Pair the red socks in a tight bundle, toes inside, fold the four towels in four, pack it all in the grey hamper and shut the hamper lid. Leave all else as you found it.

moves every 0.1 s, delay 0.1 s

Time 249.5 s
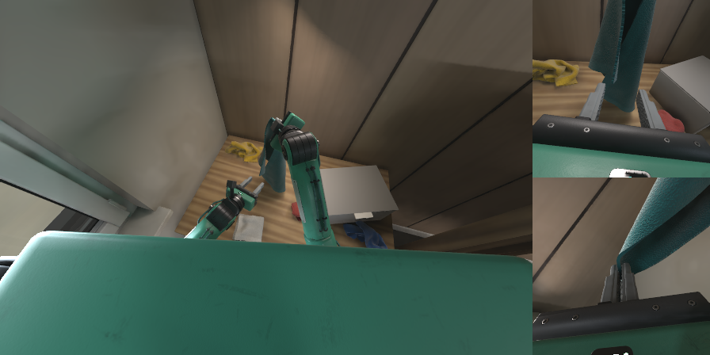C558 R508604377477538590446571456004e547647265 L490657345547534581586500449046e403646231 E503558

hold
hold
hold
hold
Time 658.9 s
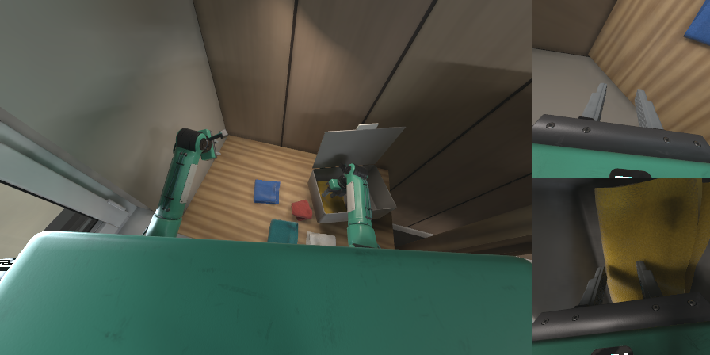C558 R579710357470595497595530510044e575647268 L444651384510582556520554418042e414645272 E503558

R505470499500500495500
R505469499500500496500
R505466499501500496500
R505467499501500495500
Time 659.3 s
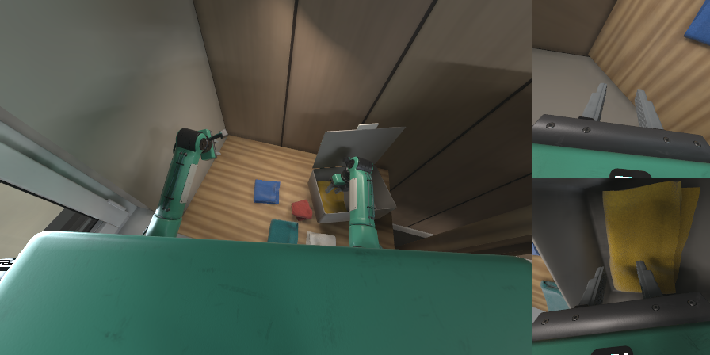C558 R581697357476597498596524510044e575647267 L444651384510582556520554418042e414645273 E503558

R503478499
hold
R500499499
hold
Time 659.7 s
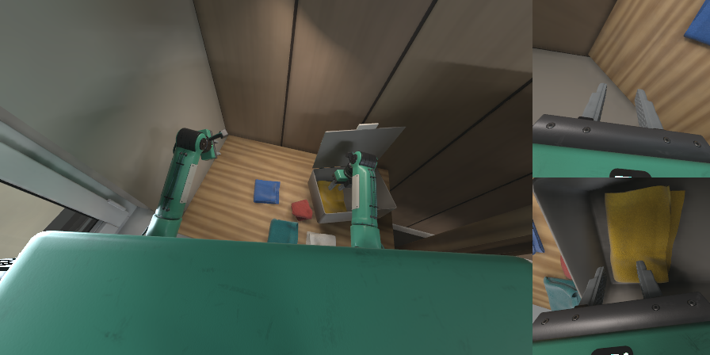C558 R583690357479598498597521510044e576647267 L444651384510582556520554418042e414645273 E503558

R501498499500499500504
R501496499503494498500
R502493499506489496504
R502491498508486496500
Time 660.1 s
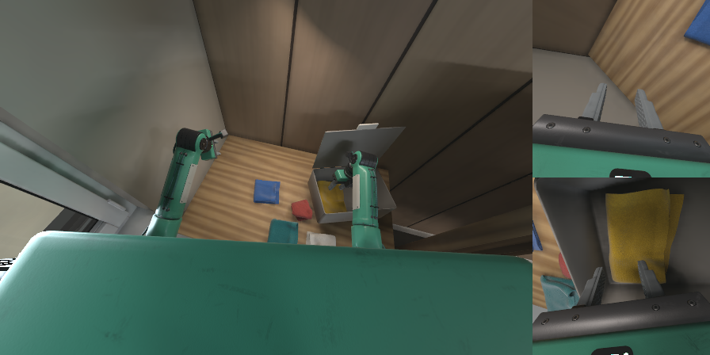C558 R583689357481598500597518516051e577647266 L444651384510582556520554418042e414645272 E503558

R502491497508485496503
R503491498509485495500
R503491498509485495504
R503491498508485496500
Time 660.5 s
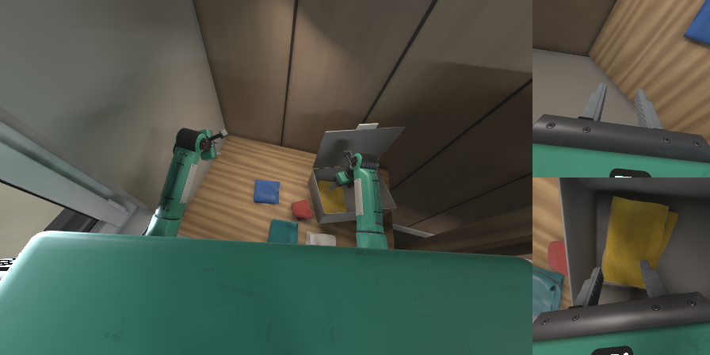C558 R584686357487599509592509537058e581648261 L444651384510582556520554418042e414645273 E503558

R502492498508485496503
R502492498508485496500e509500489
R503491498508486495503
R503492497507485495500
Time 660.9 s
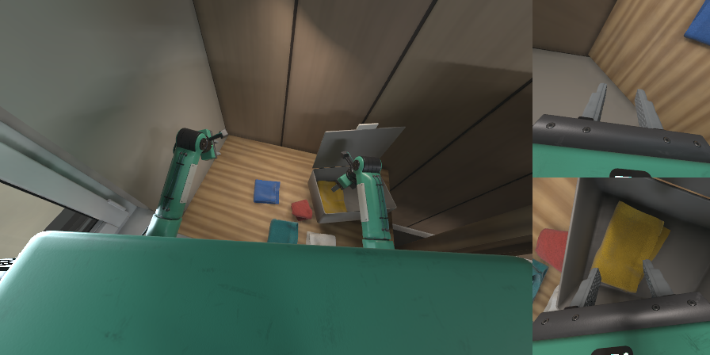C558 R585683356490598517582498557064e586648256 L444651384510582556520554418042e414645273 E503558

R503492497506485495500
R502492497504484495500
R503492497503484494500
R503492497502484494500
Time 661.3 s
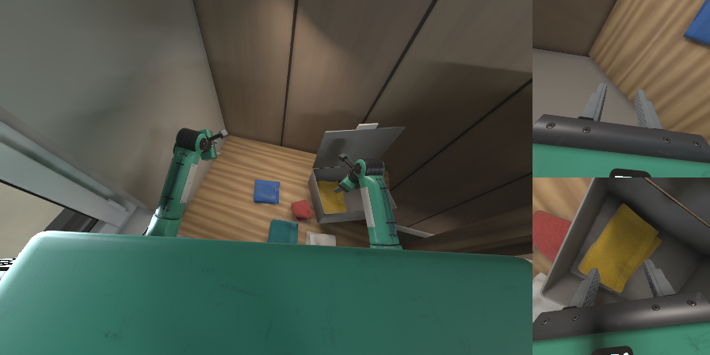C558 R586679356494597523567487573064e592647252 L444652384510582556520554418042e414645273 E503558

R503492496502484494500
R502492495502484494500
R502492495502484494500
R502492495502484494500
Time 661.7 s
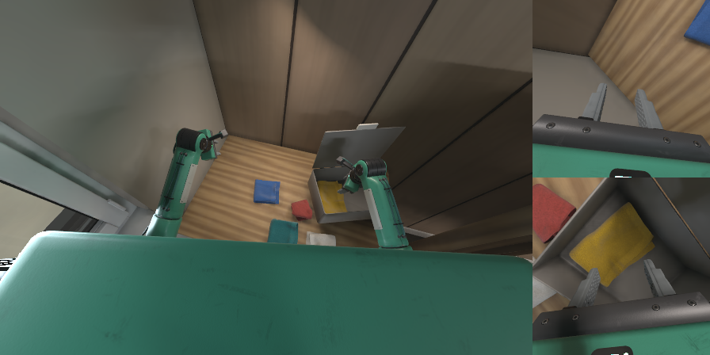C558 R587677354497597525547479586064e599645250 L444652384510582556520554418042e414645273 E503558

R503493494502484494500
R502493494501484494500e513494497
R502493494501485494500
R501495496501490496500
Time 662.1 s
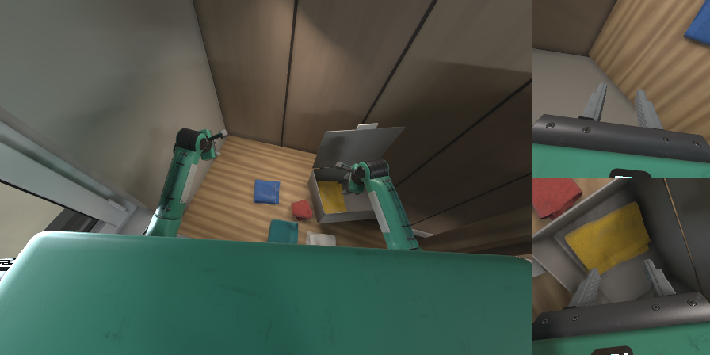C558 R588674353500596527524474594064e606642248 L444652384510582556520554418042e414645273 E503558

hold
hold
hold
R484495495501494500500
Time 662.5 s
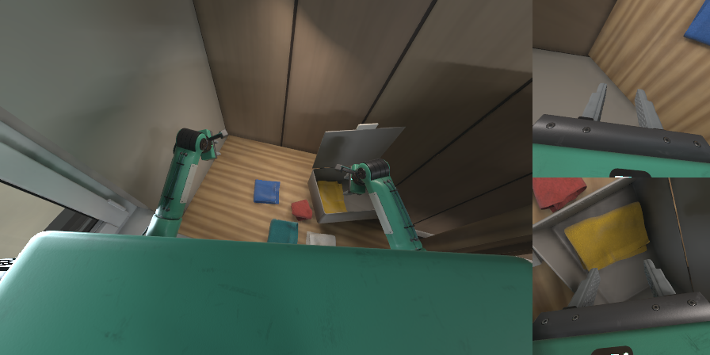C558 R589673352500596528517473595064e608641248 L444652384510582556520554418042e414645273 E503558

R468491490502487499500
R460490486503484498500
R461492485503483498500
R462495484503483498500e497502494
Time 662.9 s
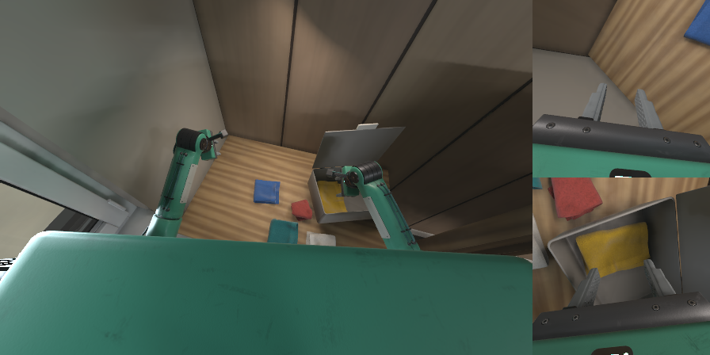C558 R576670348497595530500470595064e608641246 L444652384510582556520554418042e414645273 E503558

R462497483503483499500e496503494
R462499482502484498500e496503496
R463500480501484497500e497502499
R463503478499484495500e495502501
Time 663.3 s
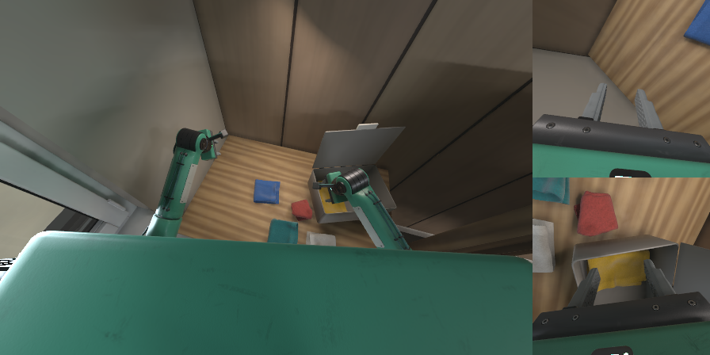C558 R561670341493594532477467591064e607642244 L444652384510582556520554418042e414645273 E503558

R463507475498485494500e492504503
R463510474498486493500e490505503
R464514472497485493500e488505502
R465516473497485492500
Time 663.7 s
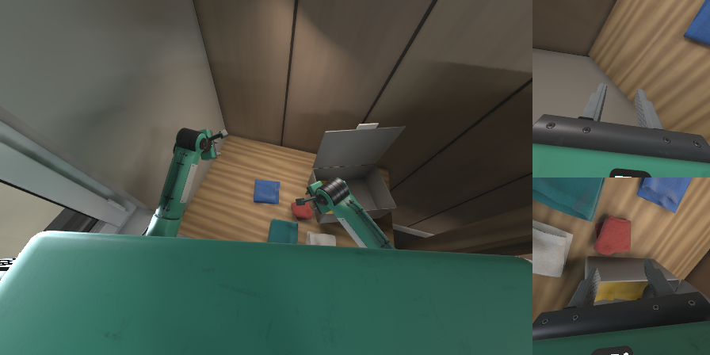C558 R546673331495596529455472585064e605643244 L444651384510582556520554418042e414645273 E503558

R467517473497485492500
R469517476496486493500
R471516478495486493500
R472516480494486493500
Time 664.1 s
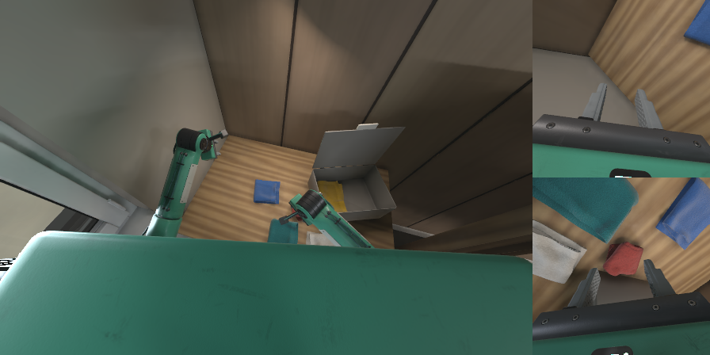C558 R533681321501597523435483574064e600645245 L444652384510582556520554418042e414645273 E503558

R473516481494486493500
R475517482493486493500
R476518482493486493500
R478518484493487493500
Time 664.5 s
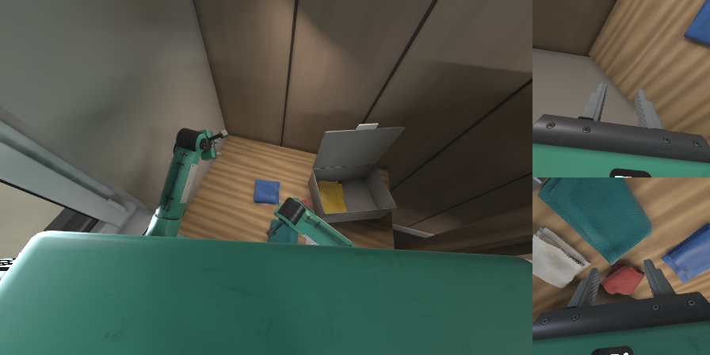C558 R522688313507599515420497560064e593647250 L444652384510582556520554418042e414645273 E503558

R481518485494487493500
R484517488494487494500
R486518489493488495500
R487518491493489497500e485502507
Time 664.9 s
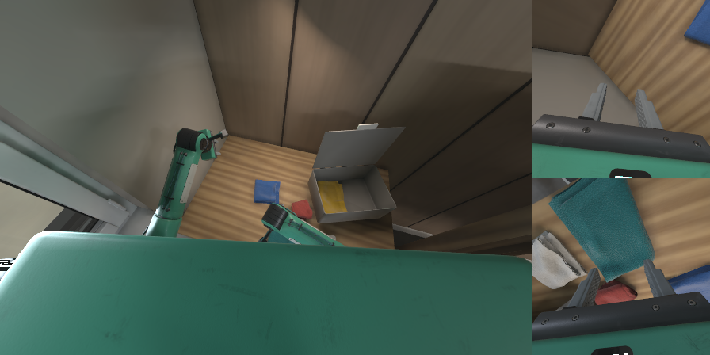C558 R514696308515599508411510544064e586648255 L444652384510582556520554418042e415645273 E503558

R489518492493490498500
R490518492494490498500
R492519493494490498500
R493519494493490498500
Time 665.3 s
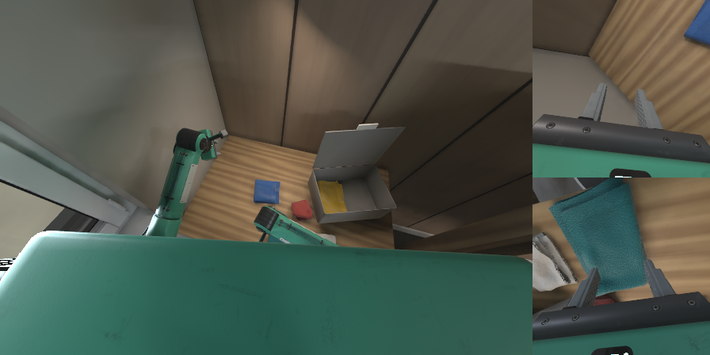C558 R509704305518598501406517529064e581649258 L444652384510582556520554418042e415645273 E503558

R495518496494491498500
R497511497496494499500
hold
hold
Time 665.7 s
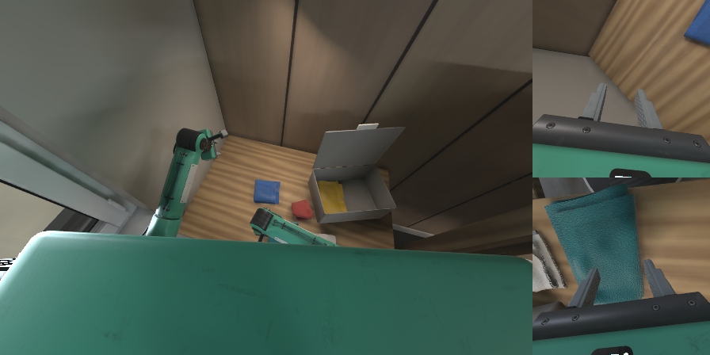C558 R507710303521598496404521517064e577649261 L444652384510582556520554418042e415645273 E503558

hold
hold
hold
R500509499
R500518499
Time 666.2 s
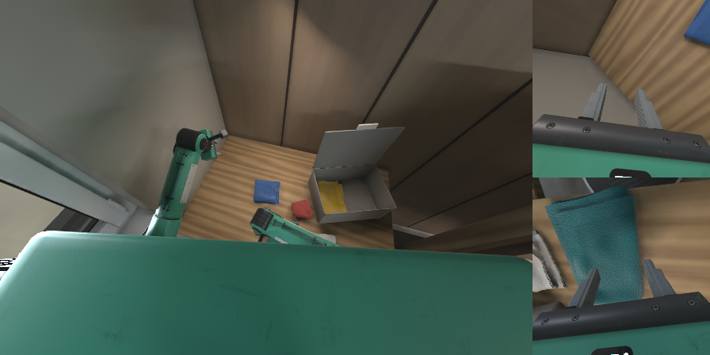C558 R507710303521598496404521517064e577649261 L444652384510582556520554418042e415645273 E503558

R500520499
R500516499
R500513499
R500511499
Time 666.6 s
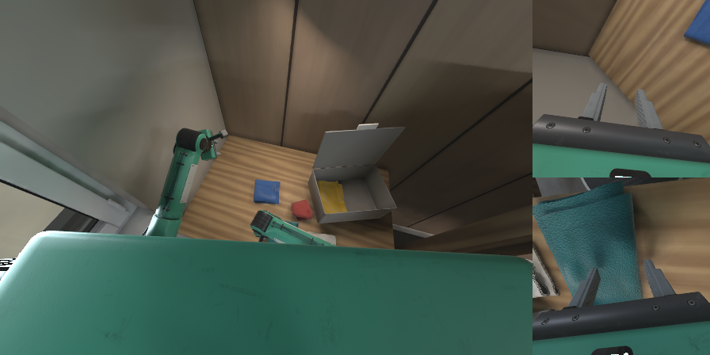C558 R507717303521598496404521517064e576649261 L444652384510582556520554418042e415645273 E503558

R500508499
R500506499
R500503499
R501501499
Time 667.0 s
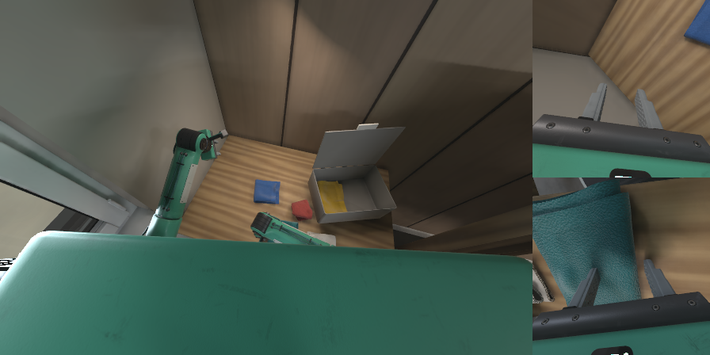C558 R507721303521598496404521517064e575649261 L444652384510582556520554418042e415645273 E503558

hold
hold
R501501499
R502502499500500500492
R503502499
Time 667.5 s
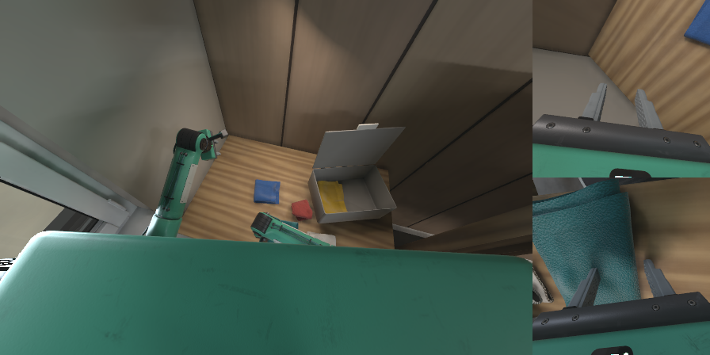C558 R507722303520598496404521517062e575649261 L444652384510582556520554418042e415645273 E503558

R504501498500500500493
R505501498
R505501498500500500490
R505501498500500500490
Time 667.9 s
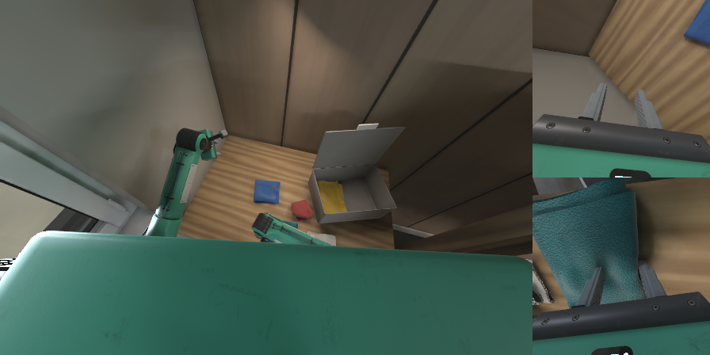C558 R508722303521598496404521517041e576649260 L444652384510582556520554418042e415645273 E503558

R504501499500500501493
R504502499
R504502498500500500492
R505503498
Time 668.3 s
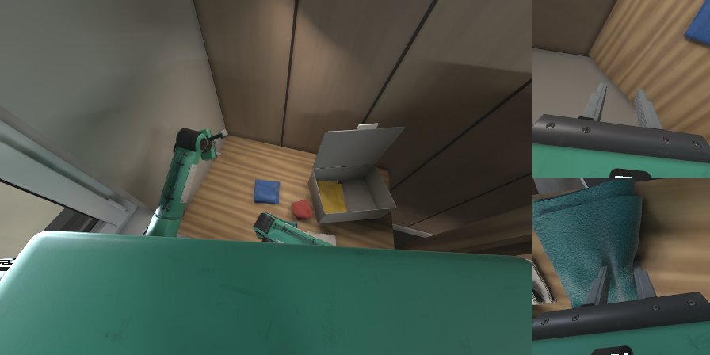C558 R510722303521598496404521517028e577649260 L444652384510582556520554418042e415645273 E503558

R504503498500500500490
R505503498
R504505498500500501490
R504505498500500501490
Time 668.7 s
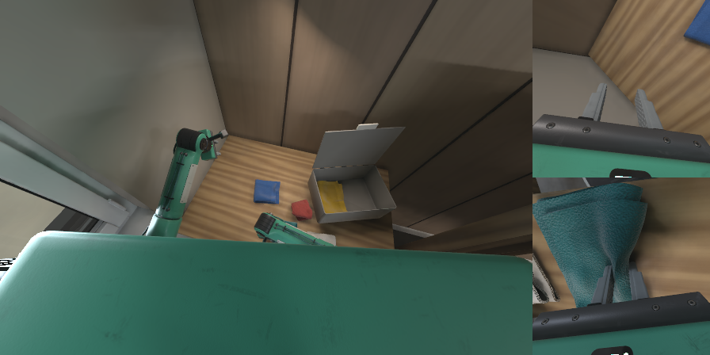C558 R511721303521598496404522517019e578649260 L444652385510582556520554418042e415645273 E503558

R504506497500500501491
R505506497500500501491
R505507497500500501491
hold
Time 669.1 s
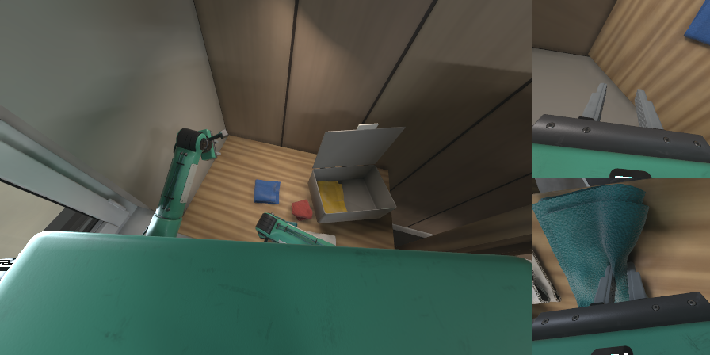C558 R512721303520598496404521518016e580649260 L444652385510582556520554418042e415645273 E503558

R504506497
R505501497
R506495497
R507489497
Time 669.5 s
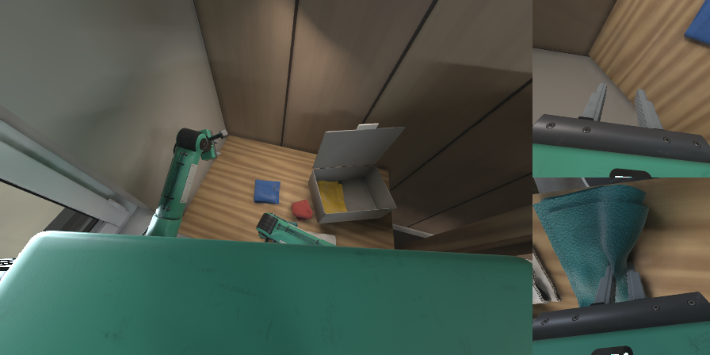C558 R512720303520598496404520518016e580649259 L444652385510582556520554418042e415645273 E503558

R507484498e505500497
R506479498
R506478498
R505485498
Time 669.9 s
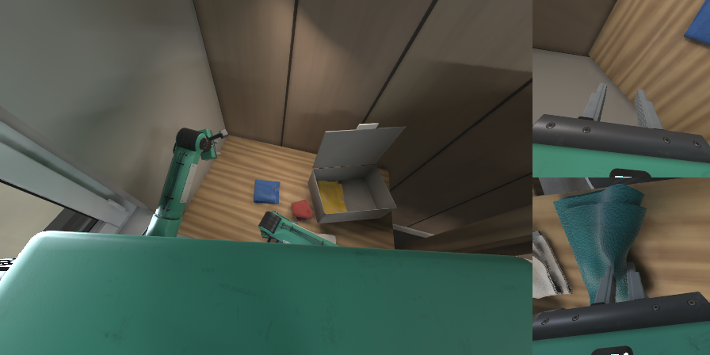C558 R515713302520598496404520518016e583648258 L444651384510582556520554418042e414645273 E503558

R502494499
hold
hold
hold
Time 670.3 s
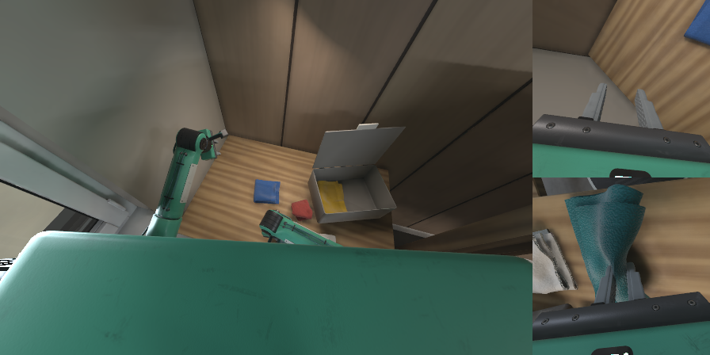C558 R515711302520598496404520518016e585648258 L444651384510582556520554418042e414645273 E503558

R502487501502501501500
R505474502504503502500
R507468503505504503500
R506470504505505503500
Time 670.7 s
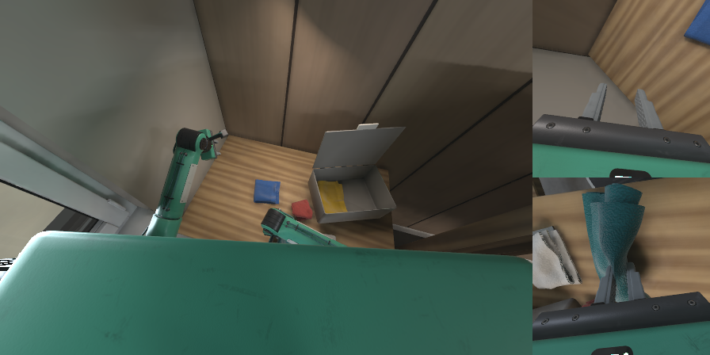C558 R517704303518598499404518521016e587648257 L444652384510582556520554418042e415645273 E503558

R505471505507508504500
R505472506508512506500
R505472507508514507500
R506473509508515506500
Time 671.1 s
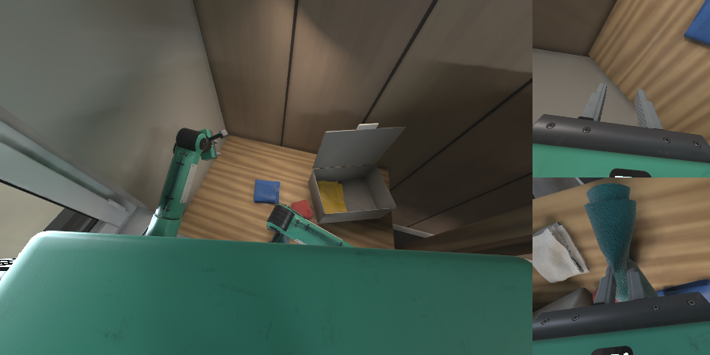C558 R519692305511599507406508534016e592647255 L444652384510582556520554418042e415645273 E503558

R505474511509516506500e502501489
R505475511509515506500e501501488
R505476511509515507500
R505477511509515507500
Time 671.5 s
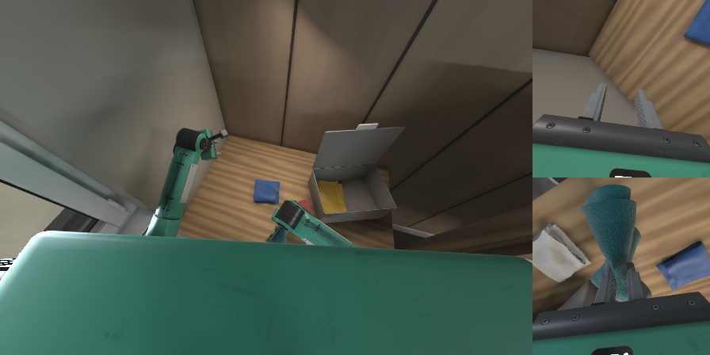C558 R521682310505598517415495553015e594647251 L444652384510582556520554418042e414645273 E503558

R506479511507516506500
R507481512505516506500
R507482512504517506500
R507483512504517507500
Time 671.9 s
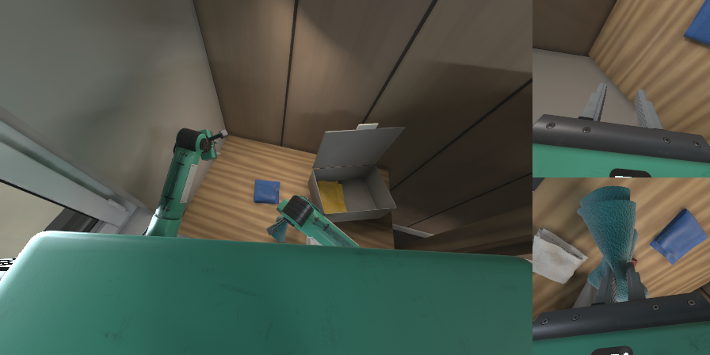C558 R523673315501597525430483570015e594647248 L444652384510582556520554418042e414645273 E503558

R507483512504517507500
R508483512503517507500
R509484512503517506500
R510485513503517506500
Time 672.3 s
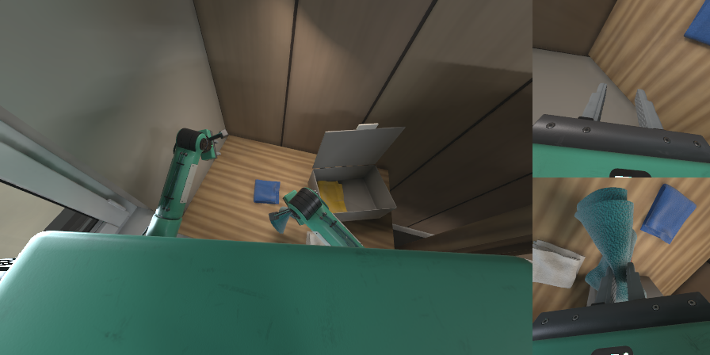C558 R526666321498596529451473583015e591648246 L444652384510582556520554418042e414645273 E503558

R510486513503517506500e488504495
R510486513503517507500
R510487512504517507500
R511488512504517506500
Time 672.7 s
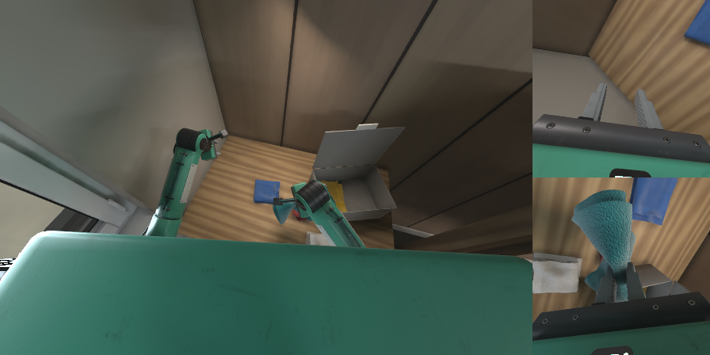C558 R530661326497594534475467591015e587649244 L444652384510582556520554418042e414645273 E503558

R512490511503517506500
R513490511502517506500
R515490511502517506500
R516490511502518505500
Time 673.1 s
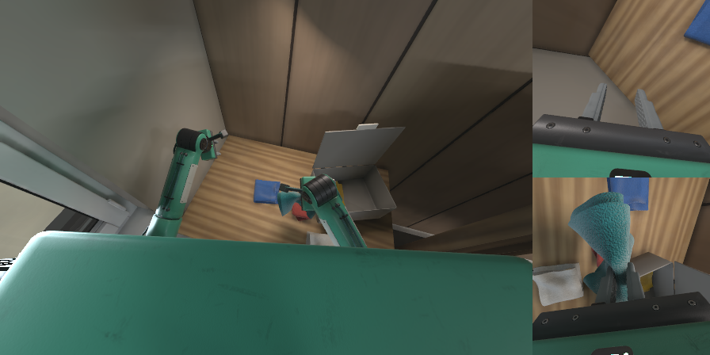C558 R535657331497593538500462593014e583650243 L444652384510582556520554418042e414645273 E503558

R517490510501518505500
R519490510501518506500
R521491510501517506500
R521492509501517506500e487502502
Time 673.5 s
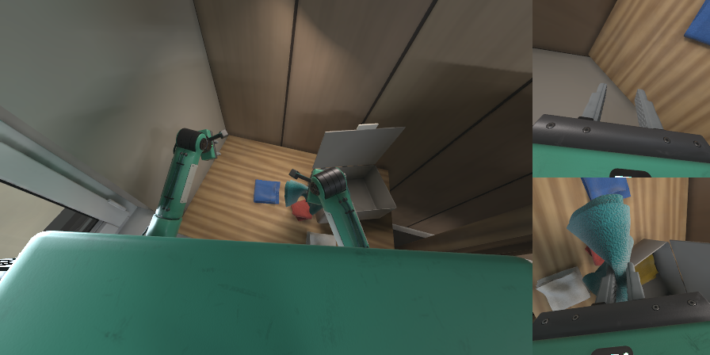C558 R543653336499592539527462589014e579651243 L444652384510582556520554418042e415645273 E503558

R522493509501518505500
R523494509501518505500
R524495509502518505500
R524496509501518505500
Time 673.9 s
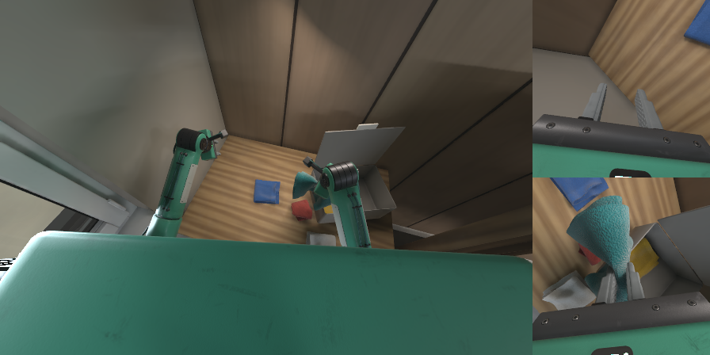C558 R552651341502592540550465579014e575652244 L444652384510582556520554418042e415645273 E503558

R524498508501517505500
R525499508500517505500
R528500508499518505500
R531501509499518505500
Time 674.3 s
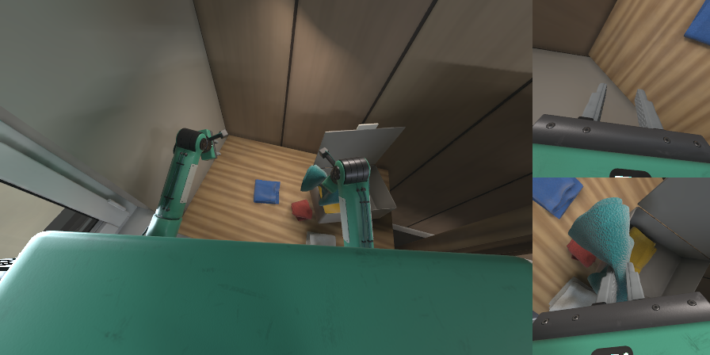C558 R562650345505592539570469564013e572652246 L444652384510582556520554418042e414645273 E503558

R533502509499518505500
R533503508499518505500
R531504507499518505500e493499513
R529505507499518505500e492499513
